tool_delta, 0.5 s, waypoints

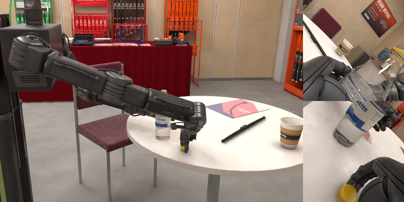R 139 540 1085, 0 100 0, -8 0 100, 25, tips 13 20 104, 20 58 105, 6 56 105, -8 36 47, -18 35 43. L 56 441 1196, 26 0 -97, -97 0 -26, 81, tips 13 11 103, 18 -89 104, 3 -90 105, -10 -90 102, -24 -88 86. Camera 552, 0 31 95, 100 -1 0

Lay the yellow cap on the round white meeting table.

R500500499500500500503t500499500i500502500m500502500r500499500l501499501 L502500465t500500500i500500500m500500500r500500500l500500500
